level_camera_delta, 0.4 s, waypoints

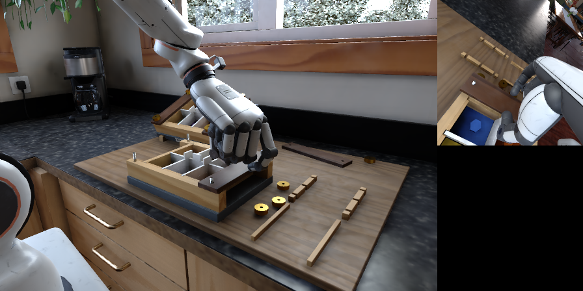R 37 249 565, 0 100 4, 78 2 -63, 24, tips 23 35 156, 24 97 157, 9 64 89, -15 61 79, -31 59 72. Base. Camera 334, -1 33 94, 100 3 0

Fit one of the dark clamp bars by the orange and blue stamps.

R500502500500500500484t501521491i503481491m500500500r500501500l501499500 B500500500
